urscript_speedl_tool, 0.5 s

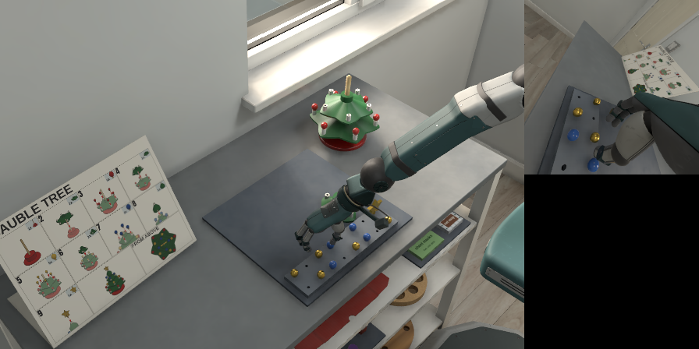R 135 1122 957, -2 99 12, -98 0 -20, 46, tips 15 16 124, 24 77 125, 7 78 126. Camera 1195, 0 68 73, 100 0 0

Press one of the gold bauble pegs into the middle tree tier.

speedl(in_tool([-0.001, -0.037, 0.005, 0.00, 0.00, 0.01]), a=5)
rq_move(157)
set_thumb([0.000, 0.006, 0.000])
set_index([0.000, 0.000, 0.002])
set_middle([0.000, -0.004, -0.002])
